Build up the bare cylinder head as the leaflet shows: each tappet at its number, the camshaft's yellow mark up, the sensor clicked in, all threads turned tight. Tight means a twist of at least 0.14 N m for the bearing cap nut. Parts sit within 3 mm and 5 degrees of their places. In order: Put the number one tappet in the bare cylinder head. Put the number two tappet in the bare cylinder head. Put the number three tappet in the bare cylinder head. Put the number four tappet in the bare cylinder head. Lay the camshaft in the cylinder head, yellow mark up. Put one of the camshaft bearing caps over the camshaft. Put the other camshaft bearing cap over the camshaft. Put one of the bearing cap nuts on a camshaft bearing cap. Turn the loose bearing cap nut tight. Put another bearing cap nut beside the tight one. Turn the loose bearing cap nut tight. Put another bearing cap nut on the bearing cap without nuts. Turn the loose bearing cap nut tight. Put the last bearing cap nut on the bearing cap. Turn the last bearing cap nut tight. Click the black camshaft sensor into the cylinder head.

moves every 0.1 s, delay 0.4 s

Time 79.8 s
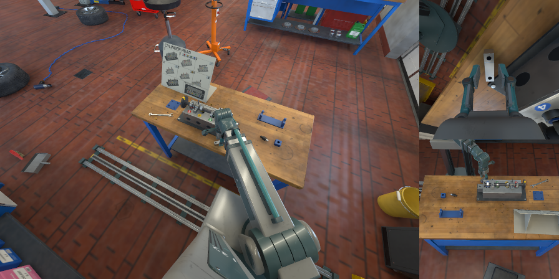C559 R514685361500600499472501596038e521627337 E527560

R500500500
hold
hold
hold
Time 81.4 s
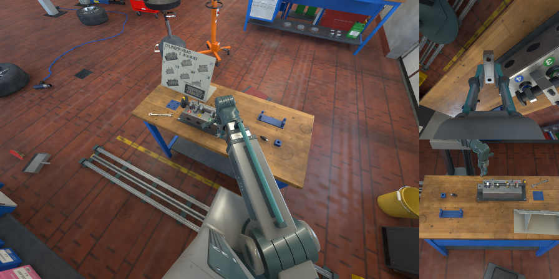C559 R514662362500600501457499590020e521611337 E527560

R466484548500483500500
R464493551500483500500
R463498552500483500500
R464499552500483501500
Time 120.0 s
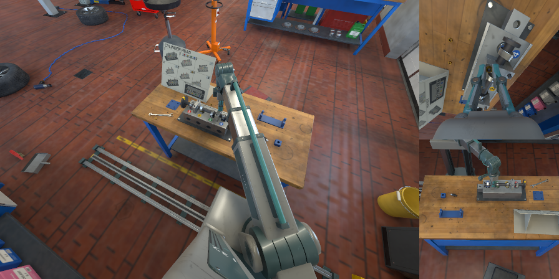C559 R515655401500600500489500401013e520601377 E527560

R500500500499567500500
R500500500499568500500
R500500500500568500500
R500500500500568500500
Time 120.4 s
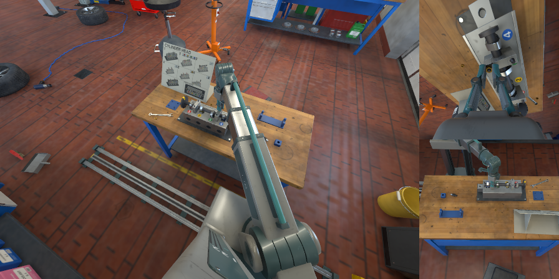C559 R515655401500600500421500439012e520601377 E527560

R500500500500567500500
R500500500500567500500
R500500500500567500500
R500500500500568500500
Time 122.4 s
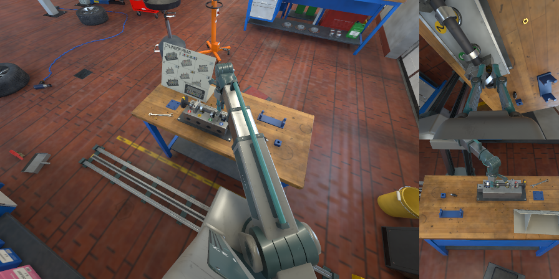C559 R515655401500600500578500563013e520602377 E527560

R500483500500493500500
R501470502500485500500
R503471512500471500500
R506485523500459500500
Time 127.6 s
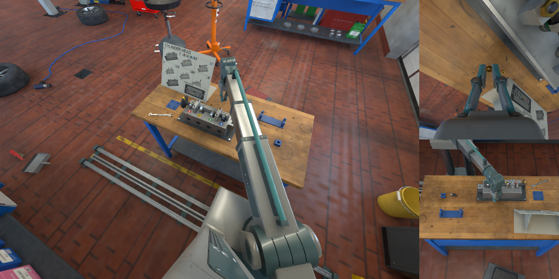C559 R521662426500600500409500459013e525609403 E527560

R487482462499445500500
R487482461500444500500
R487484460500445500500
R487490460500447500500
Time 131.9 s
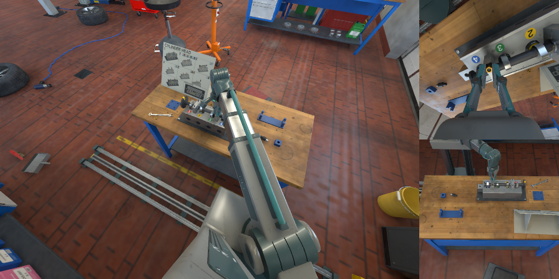C559 R509654390500600500444500583013e515601366 E527560

R500500500500565500500
R500500500500545500500
R500500500500523500500
hold
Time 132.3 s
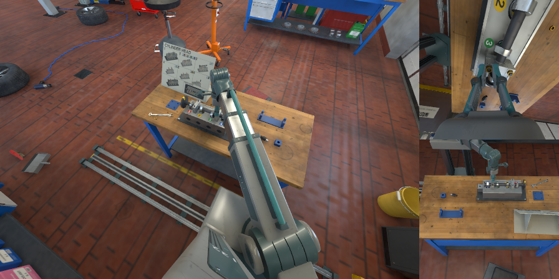C559 R509654390500600500523500597013e515601366 E527560

hold
hold
R500500500500500500510
R500500500500500500509
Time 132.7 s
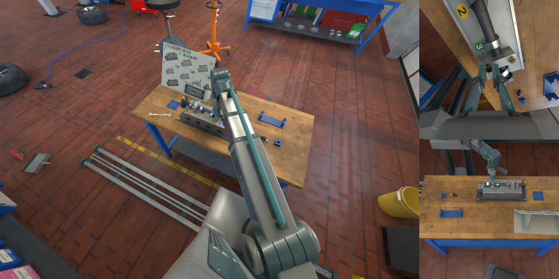C559 R509654390500600500574500567013e515601366 E527560

hold
hold
R500500500500496500500
R500500500500477500500
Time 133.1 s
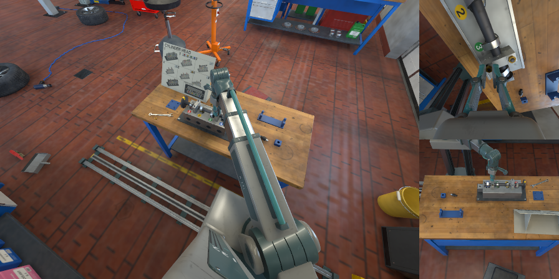C559 R509654390500600500575500566013e515601366 E527560

R500500500500455500500
R500500500500439500500
R500500500500433500500
R500500500500431500500
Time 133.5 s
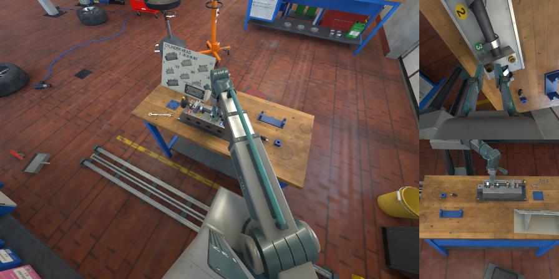C559 R509654390500600500573500569022e515601366 E527560

R500500500500431500500
R500500500500431500500
R500500500500431500500
R500500500500431500500
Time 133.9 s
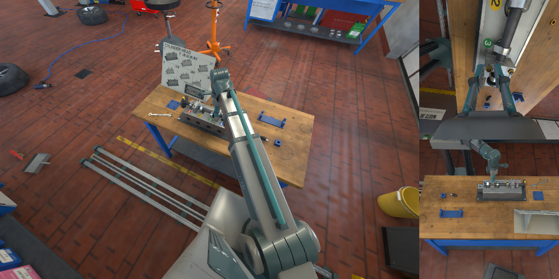C559 R509654390500600500510500599022e515601366 E527560

R500500500500431500500
R500500500500431500500
R500500500500431500500
R500500500500431500500
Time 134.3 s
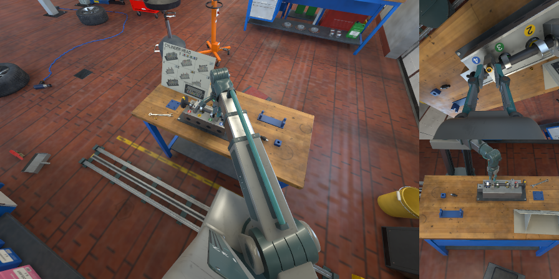C559 R509654390500600500433500574022e515601366 E527560

R500500500500431500500
R500500500500431500500
R500500500500431500500
R500500500500431500500
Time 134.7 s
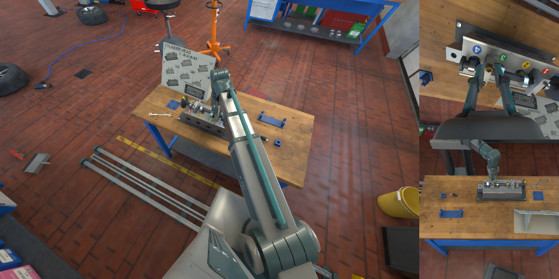C559 R509654390500600500400500500022e515601366 E527560

R500500500500431500500
R500500500500432499500
R500500500500435499485
R500500500500454500500
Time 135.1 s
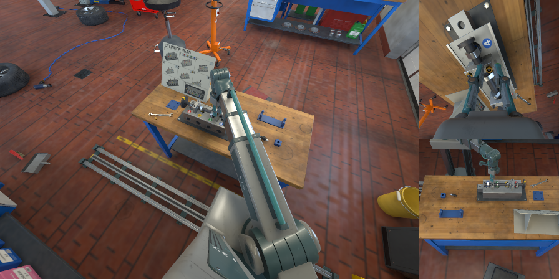C559 R509654390500600500433500425022e516601366 E527560

hold
R500500500500495500500
R500500500500506500500
R500500500500526500500
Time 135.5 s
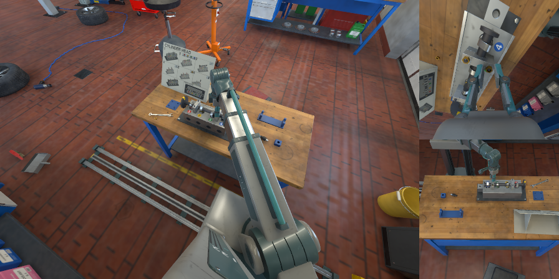C559 R509654390500600500508500400022e515601366 E527560

R500500500500547500500
R500500500500562500500
R500500500500567500500
R500500500500568500500
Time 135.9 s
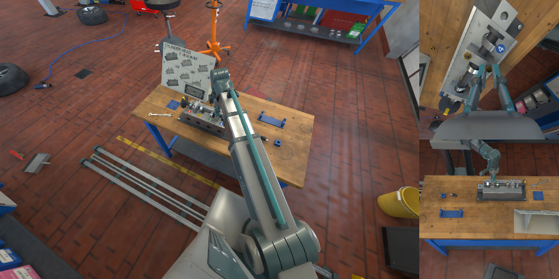C559 R509654390500600500515500401013e515601366 E527560

R500500500500568500500
R500500500500568500500
R500500500500568500500
R500500500500569500500
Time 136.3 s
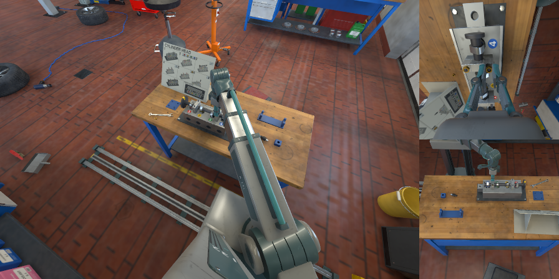C559 R509654390500600500446500416013e516601366 E527560

R500500500500569500500
R500500500500568500500
R500500500500568500500
R500500500500568500500
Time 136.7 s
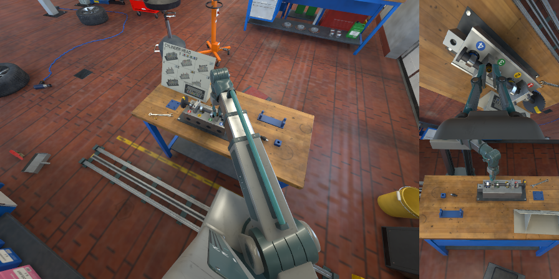C559 R509654390500600500401500483012e515601366 E527560

R500500500500569500500
R500500500500569500500
R500500500500568500500
R500500500500568500500
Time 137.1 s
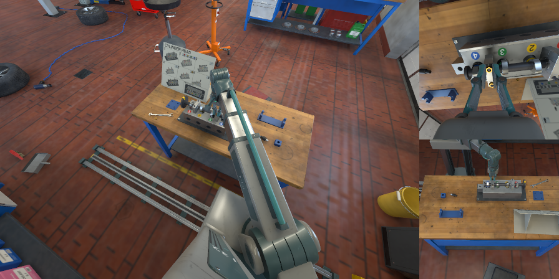C559 R509654390500600500421500562012e515601366 E527560

R500500500500568500500
R500500500500569500500
R500500500500565500500
R500500500500545500500
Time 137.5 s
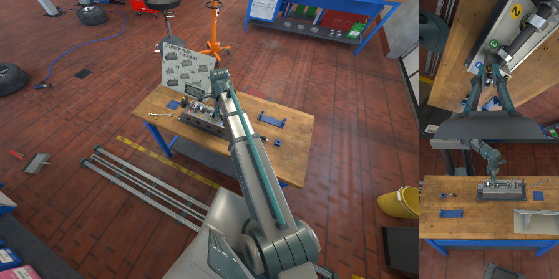C559 R509654390500600500492500600012e515601366 E527560

R500500500500523500500
hold
hold
hold
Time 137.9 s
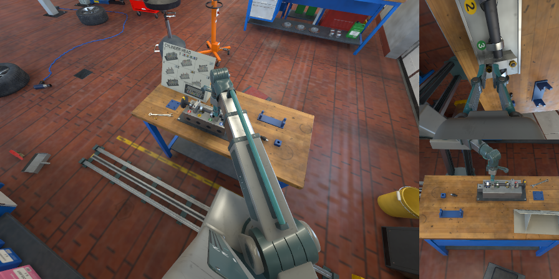C559 R509654390500600500567500575012e515601366 E527560

R500500500500500500510
R500500500500500500509
hold
hold
R500500500500496500500
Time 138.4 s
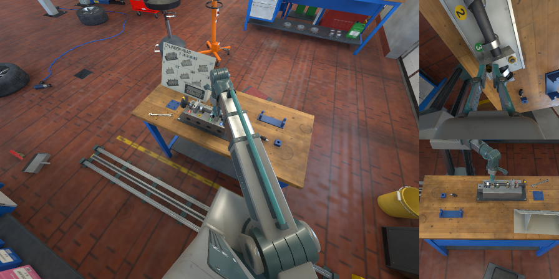C559 R509654390500600500575500566012e515601366 E527560

R500500500500477500500
R500500500500454500500
R500500500500438500500
R500500500500433500500
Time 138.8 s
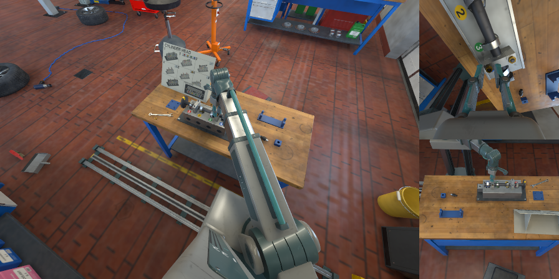C559 R509654390500600500575500566022e515601366 E527560

R500500500500432500500
R500500500500431500500
R500500500500431500500
R500500500500431500500
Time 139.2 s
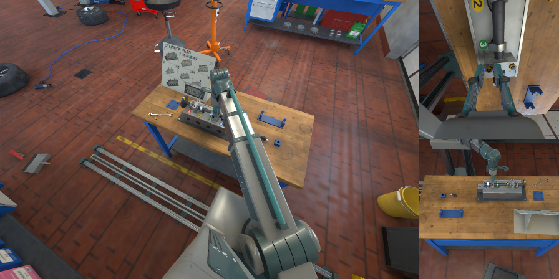C559 R509654390500600500540500592022e515601366 E527560

R500500500500431500500
R500500500500431500500
R500500500500431500500
R500500500500431500500
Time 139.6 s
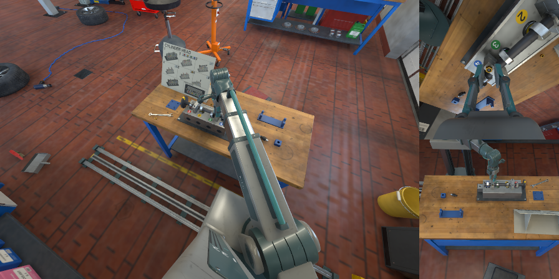C559 R509654390500600500459500591022e515601366 E527560

R500500500500431500500
R500500500500431500500
R500500500500431500500
R500500500500431500500
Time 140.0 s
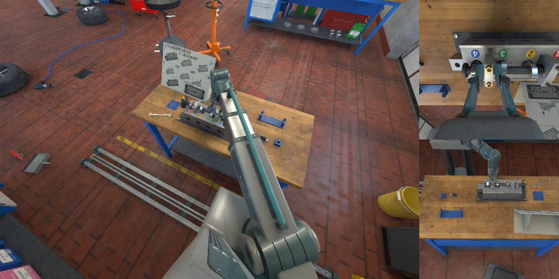C559 R509654390500600500405500530022e515601366 E527560

R500500500500431500500
R500500500500431500500
R500500500500431500500
R500500500500435500485
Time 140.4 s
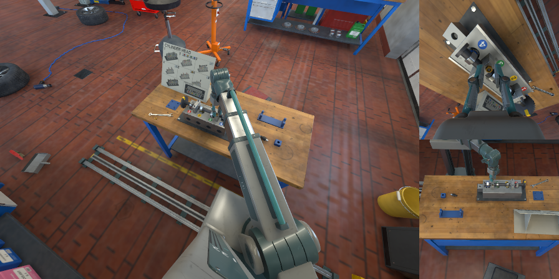C559 R509654390500600500414500449022e516601366 E527560

R500500500500455500500
R500500500500477500500
R500500500500495500500
R500500500500506500500
